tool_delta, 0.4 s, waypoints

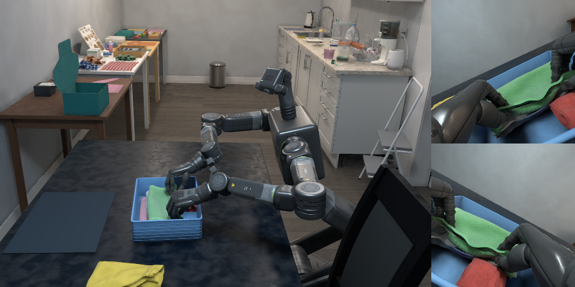R -148 806 1487, -28 91 -30, -94 -33 -13, 5, tips 15 31 126, 22 50 125, 4 52 127, -12 48 121, -28 49 109. L -127 806 1341, -35 91 21, 94 33 13, 3, tips 15 -33 126, 22 -51 126, 4 -52 126, -13 -47 121, -28 -49 109. Base. Camera 1632, 1 37 93, 100 -2 0

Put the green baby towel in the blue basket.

R498498498517500505495t500508497i499506501m500503498r499508501l500507500 L502504498483500495497t501493498i499498500m500497499r500492501l499491501 B500500500
